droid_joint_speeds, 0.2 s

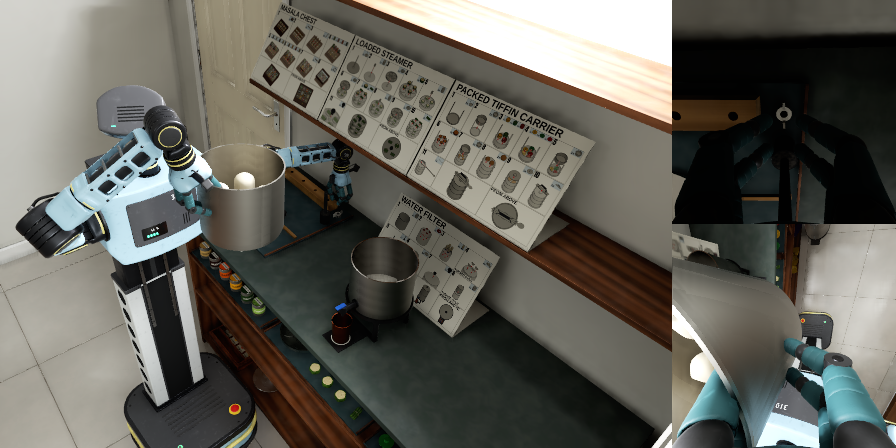R joints 128 19 -72 77 -51 107 -14, 364 -6 605, 0 28 -96, 1 -96 -28, 0, tips 18 -7 129, 19 7 131, -19 8 131, -19 -5 130. L joints -48 45 73 60 -122 88 -75, 30 744 96, 0 0 -100, 100 -8 0, 23, tips 18 20 131, 19 -20 131, -19 -20 131, -19 19 131. Torso joints 815. Base. Camera 1236 -461 1317, -56 55 -62, 68 73 5

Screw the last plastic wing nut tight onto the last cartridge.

[0.00, 0.00, 0.00, 0.00, 0.00, 0.00, 0.00, 1.00, 0.000, 0.000, 0.000, 0.000, 0.000, 0.000, 0.000, 0.000, 0.000, 0.000, 0.000, 0.000, 0.09, 0.00, -0.14, -0.11, -0.02, -0.13, -0.03, 0.86, 0.000, -0.020, 0.000, 0.000, 0.020, 0.000, 0.000, 0.020, 0.000, 0.000, -0.020, 0.000, 0.000, 0.000, 0.000, 0.00]
